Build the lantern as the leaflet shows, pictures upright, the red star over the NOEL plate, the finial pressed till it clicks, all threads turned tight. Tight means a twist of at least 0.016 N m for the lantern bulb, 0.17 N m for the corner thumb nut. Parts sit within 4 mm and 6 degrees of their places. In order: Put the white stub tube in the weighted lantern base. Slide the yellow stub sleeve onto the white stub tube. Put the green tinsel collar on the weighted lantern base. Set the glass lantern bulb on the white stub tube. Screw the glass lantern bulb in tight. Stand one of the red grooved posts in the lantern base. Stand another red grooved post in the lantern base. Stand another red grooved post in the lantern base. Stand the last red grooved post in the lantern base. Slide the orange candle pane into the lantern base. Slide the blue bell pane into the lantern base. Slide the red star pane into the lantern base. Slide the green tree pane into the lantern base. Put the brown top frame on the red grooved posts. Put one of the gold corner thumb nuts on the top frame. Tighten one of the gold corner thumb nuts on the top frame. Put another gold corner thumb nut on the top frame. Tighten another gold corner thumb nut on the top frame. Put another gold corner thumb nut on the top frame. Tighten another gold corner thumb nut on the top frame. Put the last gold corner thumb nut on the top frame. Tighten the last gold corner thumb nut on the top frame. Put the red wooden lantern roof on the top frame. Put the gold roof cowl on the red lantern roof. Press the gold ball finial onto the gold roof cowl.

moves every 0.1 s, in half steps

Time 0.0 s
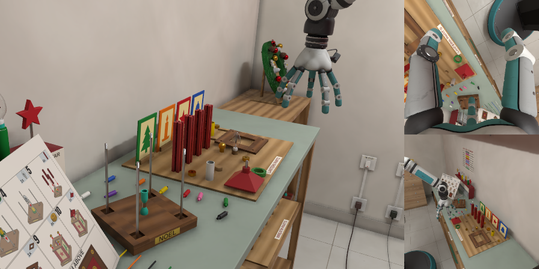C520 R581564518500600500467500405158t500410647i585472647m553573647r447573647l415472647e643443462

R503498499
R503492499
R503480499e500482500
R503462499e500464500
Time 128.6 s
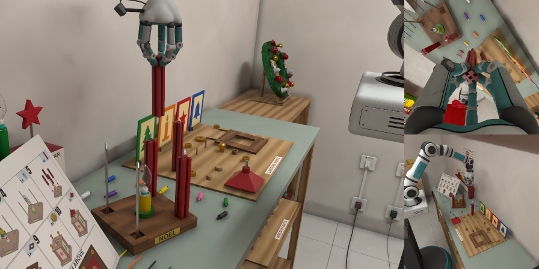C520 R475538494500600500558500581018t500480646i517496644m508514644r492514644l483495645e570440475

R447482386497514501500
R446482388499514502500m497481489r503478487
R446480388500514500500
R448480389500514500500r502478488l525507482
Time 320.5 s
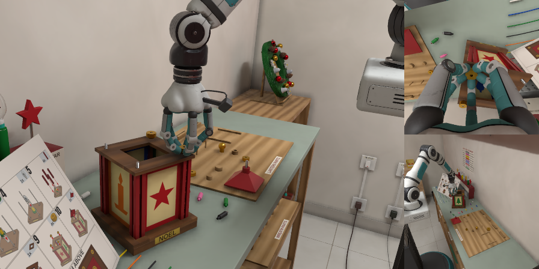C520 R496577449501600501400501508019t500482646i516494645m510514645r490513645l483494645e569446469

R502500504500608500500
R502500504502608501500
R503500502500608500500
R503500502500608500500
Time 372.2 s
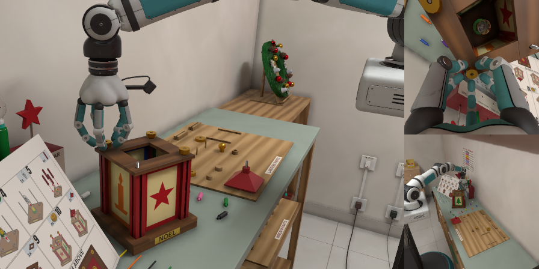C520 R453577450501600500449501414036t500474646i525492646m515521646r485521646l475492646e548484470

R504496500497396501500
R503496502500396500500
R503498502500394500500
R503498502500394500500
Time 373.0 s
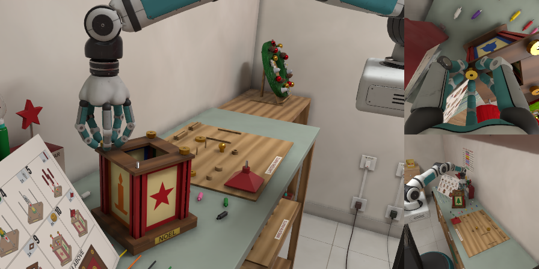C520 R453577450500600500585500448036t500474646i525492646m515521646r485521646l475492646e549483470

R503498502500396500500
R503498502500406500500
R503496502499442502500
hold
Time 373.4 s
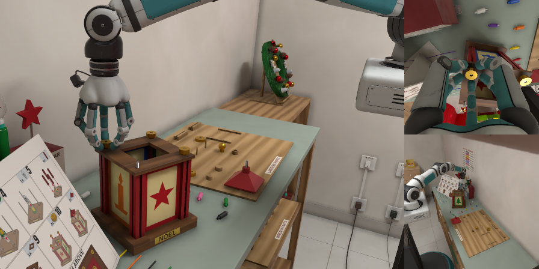C520 R453577451500600500600500499036t500474646i525492646m515521646r485521646l475492646e549483470

R503498502500498500500
hold
R504498500500500500500
hold
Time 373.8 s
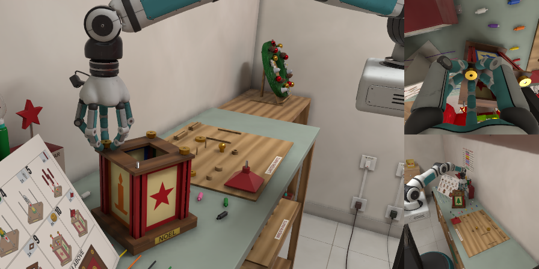C520 R453577451500600500600500499036t500474646i525492646m515521646r485521646l475492646e549483470

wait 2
Rm500501500r500501500
Rt500503500i497501500m498498500r502498500l503501500
Rt500504500i496501500m496495500r504495500l506502500
R503498502500502500500t500504500i496501500m495492500r505493500l504501500
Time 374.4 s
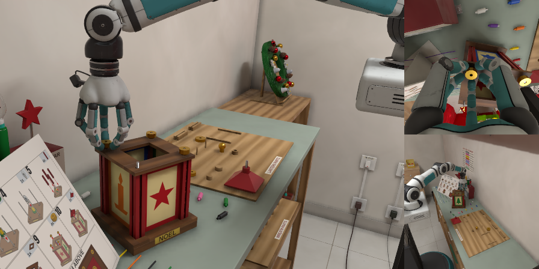C520 R453577450500600500600500499030t500477646i522493646m513519646r487518646l478493646e549483470

R503498502500506500500t500504500i495501500m498496500r503496500l504501500
R503498502500522500500t500504500i496502500m497496500r503496500l504501500
R502498501500542500500t500504500i495502500r499500500l504501500
R502498501500570500500t500502499i497501498m497497498r502496498l504501498
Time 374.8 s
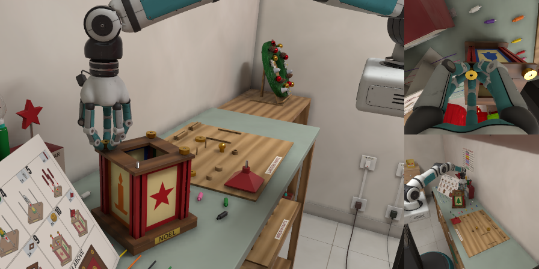C520 R453577450501600500597499477022t500481647i518494647m511515647r489516647l481494647e548484470

R503498502500594500500t500505496i492503495m494492494r506491494l509503494
R504498500500604500500t500509494i487504491m490487490r510485490l515504491
R503496502500606500500t500512493i483506489m488485488r512483488l518506489
R503496502500608500500t500513493i482506489m487484488r512482487l519506488
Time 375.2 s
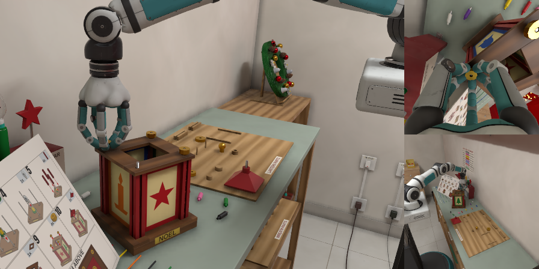C520 R453578450501600500554499416019t500482645i516495645m510513645r491515646l483494645e548484470

R503496502502608501500
R503494502502608501500
R503494502500608500500r510481487
R502496504500608500500
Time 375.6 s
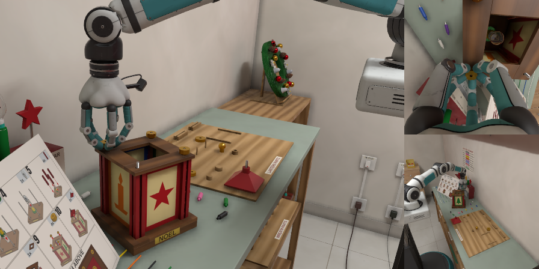C520 R453578450500600500477500403019t500482645i516495645m510513645r491515646l483495645e549483470

R502496504500608500500
R502494504500608500500
R502494504500608500500
R503496502500608500500
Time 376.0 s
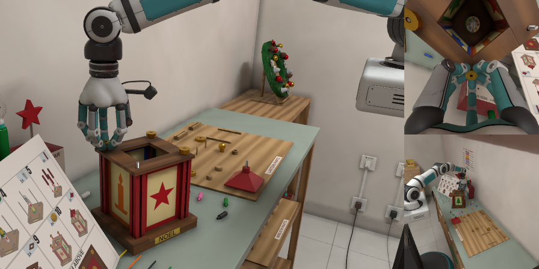C520 R453578450500600500414500448019t500482645i517495645m510513645r491514645l483494645e548484470

R505496503500608500500
R505494503500606500500
R505496503500606500500
R505496503500608500500
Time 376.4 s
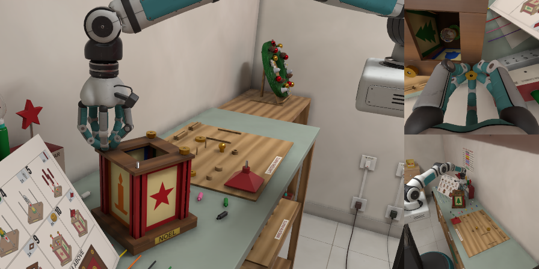C520 R453578450500600500403500525019t500482645i517495645m510513645r491514645l483494645e549483470

R505496503500608500500
R505496503500608500500
R505496503500608500500m486485488l517507489
R505496503500608500500
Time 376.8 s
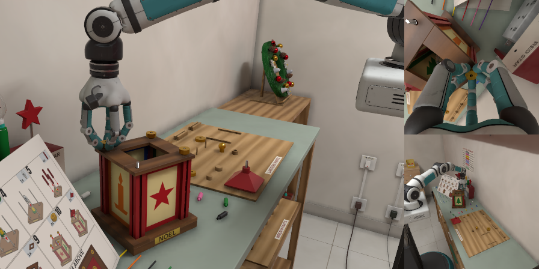C520 R453578450500600500450500587018t500482645i517495645m510513645r491514645l483494645e549483470

R505496503500608500500
R505496503500608500500
R504496500498608499500
R504496500498608499500
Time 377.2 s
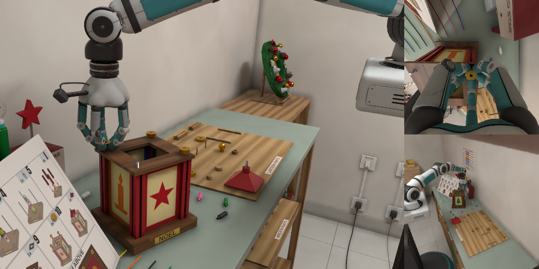C520 R453578451500600499527501596018t500482645i516495645m510513645r491514645l483494645e548483470

R504496500500606500500
R504496500500606500500
R504496500500608500500
R503496502500588500500
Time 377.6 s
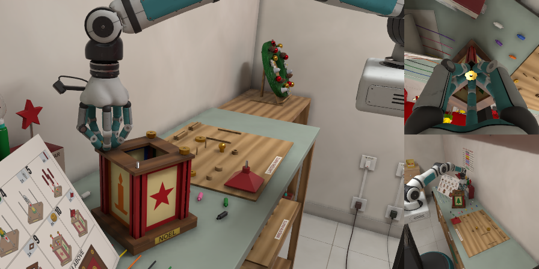C520 R453578451500600500587500549018t500482645i516495645m510513645r491514645l483494645e549483470

R503496502500546500500i483505490r509481488l518508489
hold
Rt500509495i489503494m490490492r506486492l512506493
R503496499500500500500i489502494m491490492
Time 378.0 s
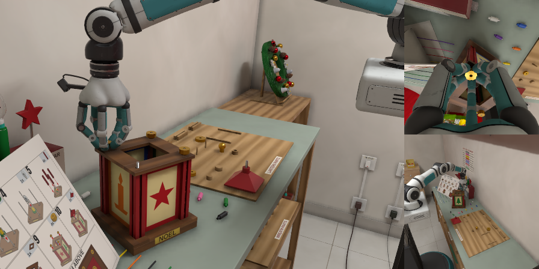C520 R453578451500600500592500539019t500482645i516495645m509513645r490514646l482494646e548483470

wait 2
Rt500505498i494502497m495494496r504492496l507503497
Rt500501500i499500500m499499500r500499500l501500500
R503494502500498500500t500499500i501500500m500501500r499500500l499500500
R503494502r499500500
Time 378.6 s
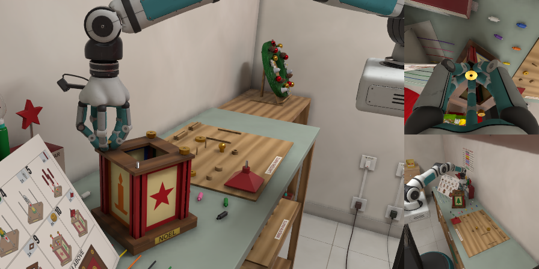C520 R453578451500600500592500539022t500481646i518494646m511514646r489515647l481494646e548484470

R503492502500494500500t500499499i500500499m500500499r500500499l499500499
R504492500499482502500i501500499m500501499r499500499
R504492500499448502500t500496499i504499499m502503499r498503499l496499499
R503496502500414500500t500497500r497503499l497499500
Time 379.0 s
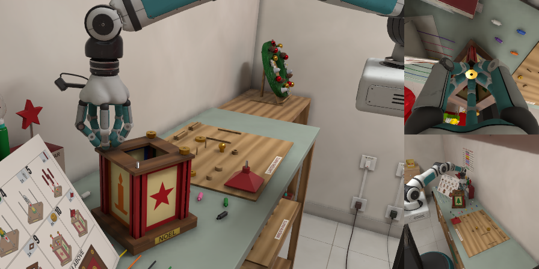C520 R453577450500600499583500555025t500479645i519494645m511516645r488516646l480493645e549482470

R503498502500398500500i503499500m502502500r498503500
R503500502500396500500t500499501i502499501m503503501r498503501l498499501
R503496502500396500500t500498501i502499502
R504498500500396500500t500498501i502499502
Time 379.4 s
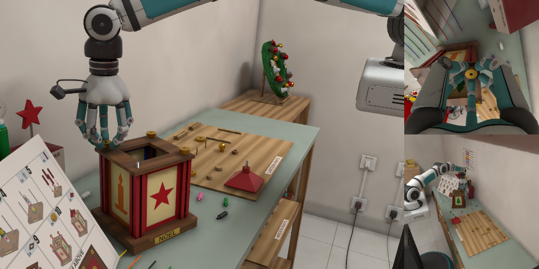C520 R453577451501600500522500598032t500476646i523493645m514519646r486520646l477492646e548483470

R504496500499394502500t500498501m501502501l499500501
R503496502499394502500
R503496502500396500500i501500500
R503498502500396500500r499501500l499500500
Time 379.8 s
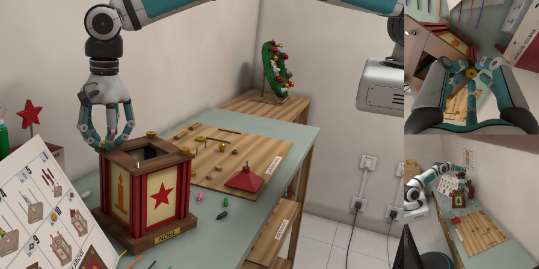C520 R453577451500600500447500585035t500474647i524492647m515521646r485520646l476492647e549483470

R504498500500394500500
R503496502500394500500
R504498500500396500500
R503498502499396502500
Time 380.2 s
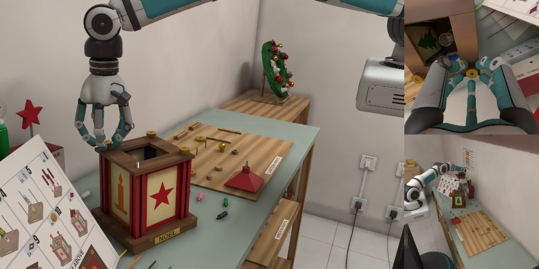C520 R453577451500600500403500524036t500474647i525492647m515521646r485521646l475492647e549483470

R503496502499394502500
R503496502500394500500
R504498500500396500500
R504498500500396500500
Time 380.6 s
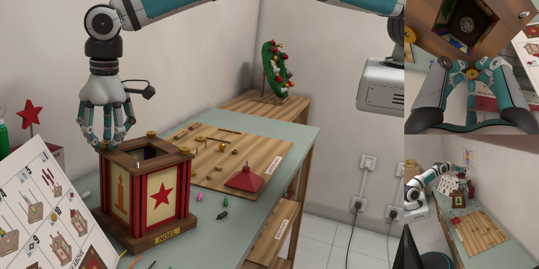C520 R453577451500600499414500448036t500474647i525492647m515521646r485521646l475492647e549483470

R503496502500394500500
R503496502502394501500
R502498501499396502500
R503496499499396502500
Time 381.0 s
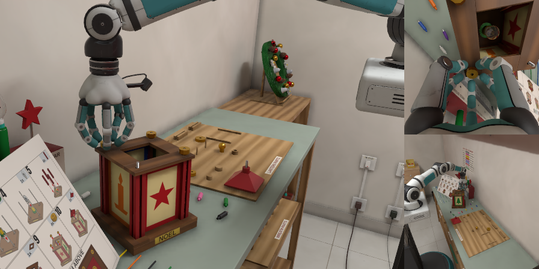C520 R453576450500600500475500403036t500474647i525492647m515521646r485521646l475492647e549483470

R504498500500396500500
R504498500500394500500
R503500502500394500500
R503500502499396502500
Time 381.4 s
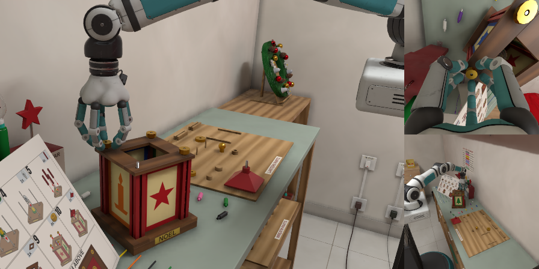C520 R453577450501600500542499409036t500474647i525492647m515521646r485521646l475492647e548483470

R503500502499396502500
R503498502501394503500
R503498502502394501500
R504498500500404500500
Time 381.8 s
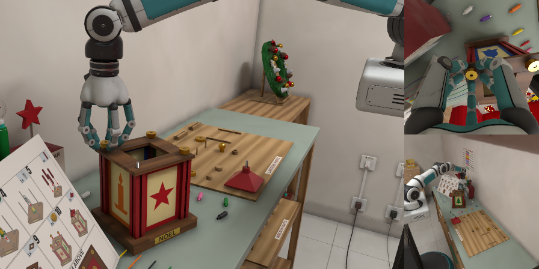C520 R453577451500600500597500474036t500474647i525492647m515521646r485521646l475492647e549483470

R504498500500442500500
hold
hold
hold
Rt500502500i498501500m499499500r501499500l502500500
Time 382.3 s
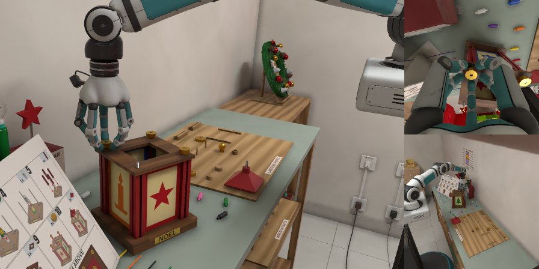C520 R453577451500600500600500499036t500474647i525492647m515521646r485521646l475492647e549483470

Rt500505500i495501500m498496500r503496500l505501500
R504498500500502500500r505493500
R504498500500506500500t500505500i495501500m497496500r503496500l505502500
R503498502500520500500t500505500i495502500m497496500r503496500l505502500
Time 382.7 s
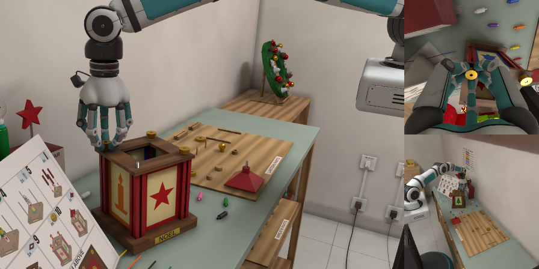C520 R453577450500600500600500496025t500480647i520493647m512517647r488516647l480493647e549483470

R503498502500540500500i495502500m497496500r502497500l505502500
R503498502500570500500t500503499i496502498m497497498r503496498l505501498
R503498502500596500500t500507495i490503493m494492494r507490493l511503493
R503500502500606500500t500510494i487504491m492490492r508487491l514504491
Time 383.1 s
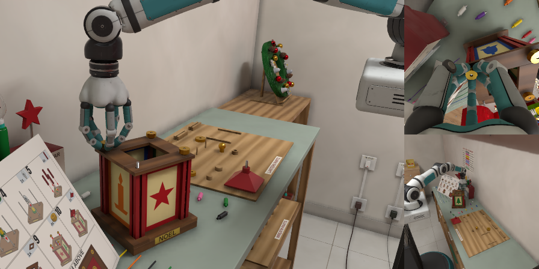C520 R453578450500600500582500443020t500482646i517494646m511514646r490515646l483494646e548484470

R503498502500608500500t500510494i486505492m492489492r508486491l514504491
R503496502499608502500t500513492i482506489m489486489r511483488l519506488
R503496502500608500500t500514492i481506488m489485489r511482487
R503496502500608500500
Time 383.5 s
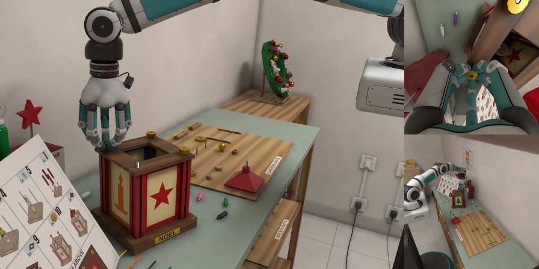C520 R453578450500600500516500401019t500483645i517495645m510514645r491515646l483495645e548483470

R503496502500606500500r510481487l519506488
R503496502500606500500
R503496502500608500500
R503496502500608500500
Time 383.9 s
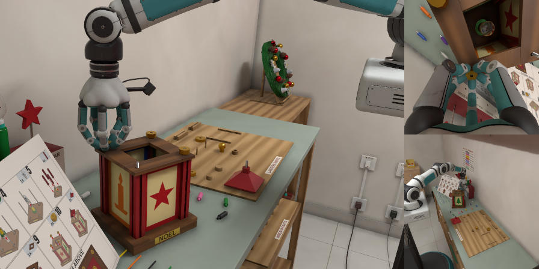C520 R453578450500600500441500419019t500483645i517495645m510514645r491515645l483495645e548483470

R503496502500608500500
R503496502500608500500
R503496502500608500500
R503496502500608500500
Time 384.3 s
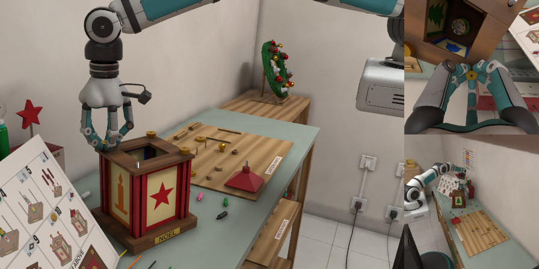C520 R453578450500600500401500486019t500483645i517495645m511514645r491515645l483495645e548483470

R503496502500608500500
R503496502500608500500
R503496502500608500500
R503496502500606500500
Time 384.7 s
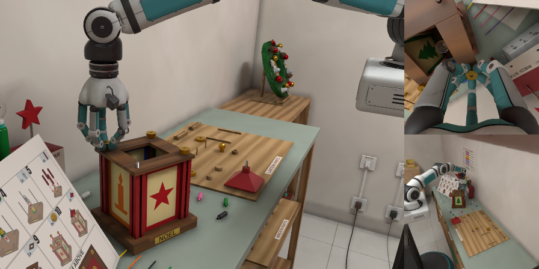C520 R453578450500600500421500561019t500483645i517495645m510514645r491515645l483494645e548484470

R503496502500606500500
R503496502499608502500r509480487
R503496502499608502500
R503496502500608500500
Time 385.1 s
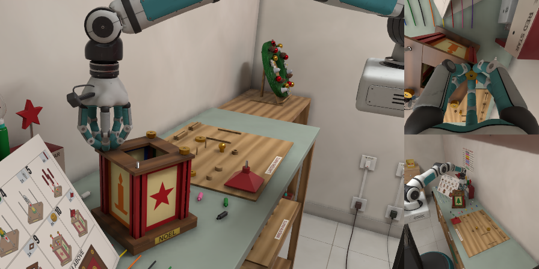C520 R453578450500600499488500599019t500483646i517495645m510514645r490514645l483494645e548483470

R503496502500608500500
R503496502500608500500
R503496502500608500500
R503496502500608500500
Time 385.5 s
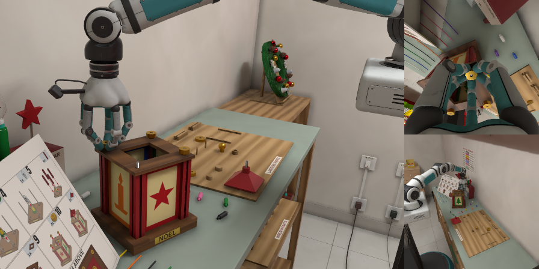C520 R453578450500600500562500578019t500483646i516495645m510514645r490514645l483494645e548484470

R503496502500608500500
R503496502500588500500i482505489m490486490l518508488
R503496502500546500500
hold
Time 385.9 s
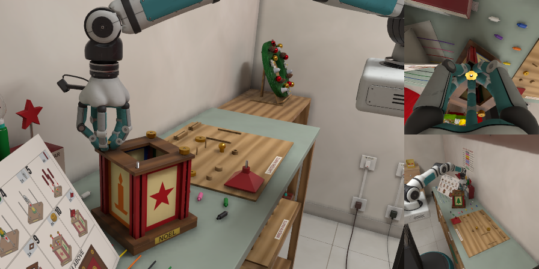C520 R453578450500600500592500538019t500483646i516495645m510514645r490514645l483494645e548484470

Rt500510494i487502493m493491494r506485491l513506492
Rm493490494r507485491
Rt500506497i493502496m496494497r504491495l508503496
Rt500501500i499501500m500499500r501499500l501500500
Rt500499500i500501500m501500500r500501500l500500499
R503494502500498500500i501500500l500500499
R504494500500496500500m500500499r500500499l500500499
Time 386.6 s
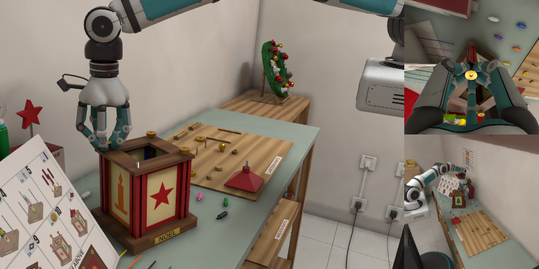C520 R453578451500600500592500539023t500480646i518494646m511515646r489516646l481493646e548484470

R504492500500492500500t500499499i501500499m500501499r500500499
R504492500500470500500t500496499i504499499m503504499r497503499l497499499
R503494502500434500500t500494500i506498500m504506500r496505500l495499500
R503498502499406502500t500495501i505498501m504505501l494499501
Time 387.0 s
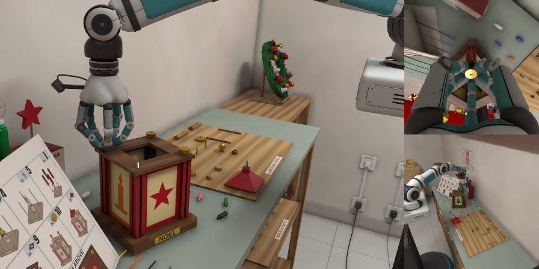C520 R453577451500600500574500568032t500476645i522493645m514519645r486519645l478493645e548483470

R503498502499396502500r498503501l496499501
R504496500500394500500m501501501
R504498500500394500500i501500501
R504498500500396500500
